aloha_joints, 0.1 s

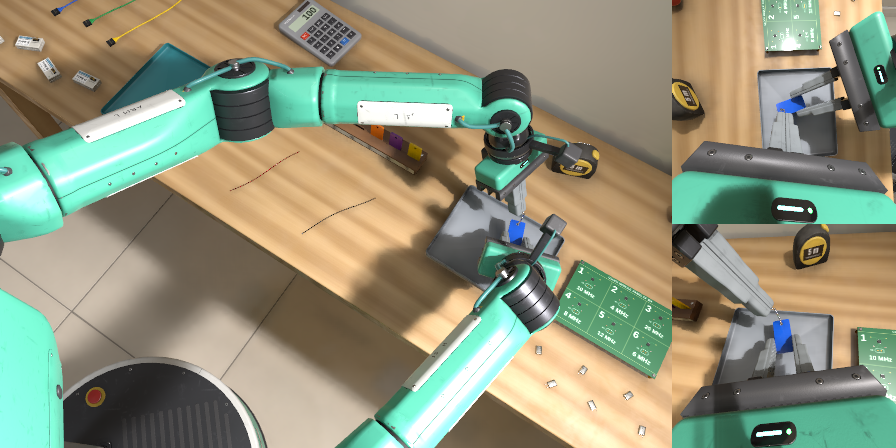R joints 67 -17 -44 26 -122 51 -35, 814 208 58, 35 61 -71, 87 -49 0, 24. L joints 72 29 -59 53 -99 77 -41, 820 254 102, 22 -37 -90, -86 -52 0, 0. Torso joints 602. Camera 457 -87 975, 7 39 -92, 98 -20 0
[1.249, 0.507, -1.037, 0.933, -1.727, 1.344, -0.719, 0.00, 1.170, -0.299, -0.764, 0.462, -2.137, 0.885, -0.616, 0.22, 0.602]

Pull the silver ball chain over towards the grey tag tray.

[1.199, 0.526, -1.038, 0.991, -1.732, 1.300, -0.695, 0.01, 1.090, -0.244, -0.752, 0.583, -2.189, 0.904, -0.591, 0.00, 0.601]
